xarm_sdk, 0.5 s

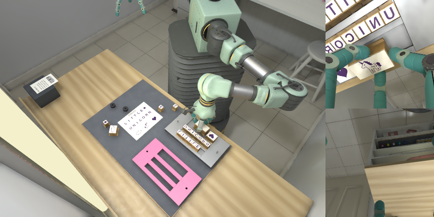R 423 -158 236, 0 0 -100, 0 100 0, 142, tips 0 -82 147, 71 41 147, -71 41 147. L 169 507 67, 6 6 -100, 63 -78 -2, 32, tips 0 23 146, 22 -11 146, -22 -12 146. Base. Camera 383 967 882, -6 -57 -82, -99 13 -1
right.set_servo_cartesian([423.4, -157.6, 235.9, -179.9, -0.2, -180.0])
right.set_gripper_position(850)
right.move_thumb(0.0, -81.8, 146.7)
right.move_index(70.7, 40.8, 146.7)
right.move_middle(-70.7, 40.8, 146.7)
left.set_servo_cartesian([169.0, 507.0, 67.1, -179.1, -4.8, 39.0])
left.set_gripper_position(192)
left.move_thumb(0.0, 22.5, 145.6)
left.move_index(21.6, -11.3, 146.3)
left.move_middle(-22.0, -12.0, 146.4)
base.move(0.0, 0.0, 0.0)

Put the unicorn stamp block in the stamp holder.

right.set_servo_cartesian([423.2, -157.7, 236.0, -180.0, -0.1, -180.0])
left.set_servo_cartesian([168.9, 507.2, 65.5, -179.1, -4.8, 39.1])
left.set_gripper_position(103)
left.move_thumb(0.0, 20.5, 145.5)
left.move_index(13.6, -9.3, 144.2)
left.move_middle(-13.2, -9.7, 143.4)
